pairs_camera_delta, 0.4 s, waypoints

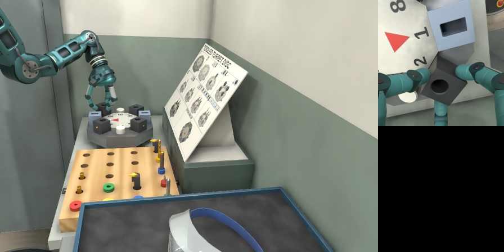R -328 -77 1146, -8 90 43, -83 -29 47, 38, tips 0 -23 150, 26 15 152, -26 15 151. Base. Camera 1387, 6 -91 -42

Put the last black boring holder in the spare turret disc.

position x=-1 y=+8 z=+3 rotation rx=+0.1 ry=+0.0 rz=+0.0 grip=-15 thumb thumb_x=+0 thumb_y=+18 thumb_z=-8 index index_x=-40 index_y=-17 index_z=-27 middle middle_x=+40 middle_y=-17 middle_z=-27 | base forward=+0 left=+0 turn_left=+0.0
